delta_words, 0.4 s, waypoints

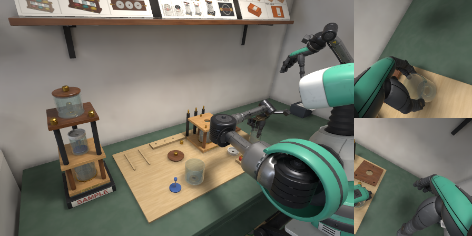R 573 246 974, 1 100 0, -37 0 93, 96, tips 15 -12 123, 21 106 124, 4 106 125, -13 107 122, -28 104 102. L 455 572 948, 0 100 0, -11 0 -99, 54, tips 15 -12 124, 24 -80 126, 6 -80 126, -10 -40 65, -21 -39 58. Base. Camera 660, 1 46 89, 100 -2 0

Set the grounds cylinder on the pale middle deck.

R right 0t500500500 L left 17 up 44 near 1 ccw 1 close 16t501476496i499513498m499513497r500500495l501500496 B500500500
